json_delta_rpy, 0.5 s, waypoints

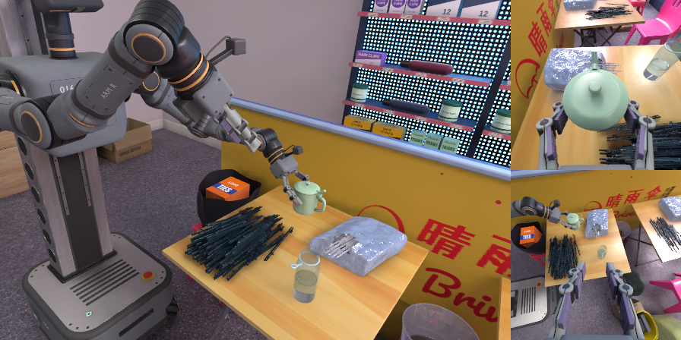R 672 12 468, 15 63 -76, 97 -23 0, 36. L 612 412 144, 78 -4 -62, -6 -100 -1, 76. Camera 1024 -418 678, -54 72 -44, 79 62 5

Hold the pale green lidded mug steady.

{"right": {"position": {"x": -0.1, "y": 0.2, "z": 0.0}}, "left": {"position": {"x": 1.1, "y": -147.2, "z": 59.8}, "rotation": {"roll": -0.4, "pitch": -0.3, "yaw": -34.4}, "grip": 0.60}}
